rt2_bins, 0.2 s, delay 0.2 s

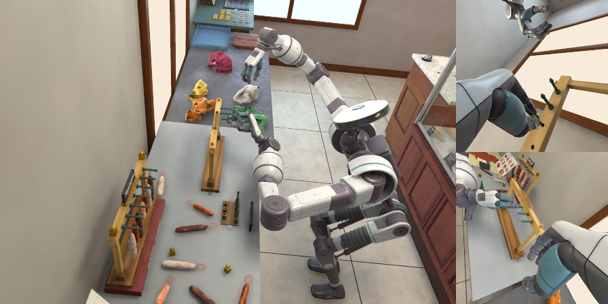R 657 -454 345, 0 0 -100, 70 72 0, 37, tips 22 29 153, 30 87 155, 6 86 154. L 753 -141 261, 100 -8 1, 6 64 -77, 0, tips 22 -47 153, 24 -70 156, 9 -56 79. Base. Camera 758 1468 1332, 0 -78 -62, -100 -6 8

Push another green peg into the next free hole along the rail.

0 128 128 128 128 128 128 176 128 128 128 128 128 128 128 128 128 134 128 128 128 127 127 255 128 128 128 128 128 128 128 128 128 128 128 128
